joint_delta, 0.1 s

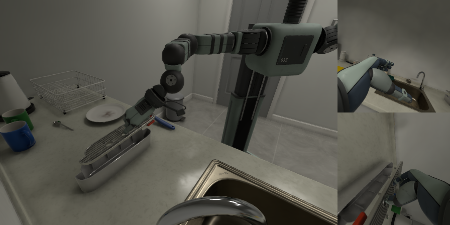R joints 90 84 89 69 64 44 -85, 371 -736 133, -41 -43 -81, 72 -69 0, 19, tips 13 18 104, 13 61 105, 5 38 53, -8 35 47. L joints 142 37 7 130 -56 12 -19, 459 51 338, 3 -97 -25, -93 6 -35, 81, tips 13 10 103, 18 -89 104, 3 -89 105, -11 -90 102. Torso joints 759. Camera 807 -674 436, -86 12 -50, 14 99 0

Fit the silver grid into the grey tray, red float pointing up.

R496508493483487496503485t501512497i501488498m500500500r500500500 L500500500500500500500500
